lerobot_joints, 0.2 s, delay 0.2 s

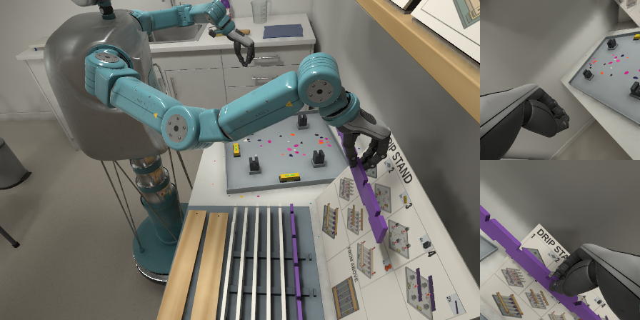R joints 72 50 -15 54 44 -84 -8, 578 -585 268, 0 0 -100, 98 -21 0, 3, tips 15 38 125, 20 55 125, 4 55 127. L joints 82 50 -72 120 58 -77 51, 484 158 211, 0 0 -100, -95 32 0, 0, tips 14 -42 123, 21 -50 125, 4 -49 124. Torso joints 355. Base. Camera 282 -989 675, 9 76 -65, 98 -19 -8
{"right_j1.pos": 72.2, "right_j2.pos": 50.4, "right_j3.pos": -15.2, "right_j4.pos": 53.6, "right_j5.pos": 43.9, "right_j6.pos": -83.9, "right_j7.pos": -8.2, "right_grip.pos": 3, "right_thumb_x.pos": 14.9, "right_thumb_y.pos": 37.6, "right_thumb_z.pos": 125.4, "right_index_x.pos": 20.4, "right_index_y.pos": 55.5, "right_index_z.pos": 124.5, "right_middle_x.pos": 4.4, "right_middle_y.pos": 55.4, "right_middle_z.pos": 126.9, "left_j1.pos": 82.4, "left_j2.pos": 49.5, "left_j3.pos": -72.3, "left_j4.pos": 120.5, "left_j5.pos": 58.2, "left_j6.pos": -77.2, "left_j7.pos": 51.4, "left_grip.pos": 0, "left_thumb_x.pos": 14.5, "left_thumb_y.pos": -42.2, "left_thumb_z.pos": 123.5, "left_index_x.pos": 21.0, "left_index_y.pos": -50.1, "left_index_z.pos": 125.4, "left_middle_x.pos": 4.3, "left_middle_y.pos": -48.6, "left_middle_z.pos": 124.1, "t1.pos": 355.0, "forward.pos": 0.0, "left.pos": 0.0, "turn_left.pos": 0.0}

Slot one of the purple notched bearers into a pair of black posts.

{"right_j1.pos": 80.2, "right_j2.pos": 39.1, "right_j3.pos": -20.6, "right_j4.pos": 51.5, "right_j5.pos": 37.6, "right_j6.pos": -85.4, "right_j7.pos": -1.5, "right_grip.pos": 0, "right_thumb_x.pos": 15.5, "right_thumb_y.pos": 54.8, "right_thumb_z.pos": 119.7, "right_index_x.pos": 20.5, "right_index_y.pos": 46.3, "right_index_z.pos": 120.8, "right_middle_x.pos": 4.7, "right_middle_y.pos": 49.6, "right_middle_z.pos": 124.5, "left_j1.pos": 82.4, "left_j2.pos": 49.6, "left_j3.pos": -72.3, "left_j4.pos": 120.5, "left_j5.pos": 58.3, "left_j6.pos": -77.1, "left_j7.pos": 51.4, "left_grip.pos": 0, "left_thumb_x.pos": 16.4, "left_thumb_y.pos": -53.1, "left_thumb_z.pos": 119.5, "left_index_x.pos": 20.1, "left_index_y.pos": -41.8, "left_index_z.pos": 122.1, "left_middle_x.pos": 4.5, "left_middle_y.pos": -46.1, "left_middle_z.pos": 122.9, "t1.pos": 355.0, "forward.pos": 0.0, "left.pos": 0.0, "turn_left.pos": 0.0}
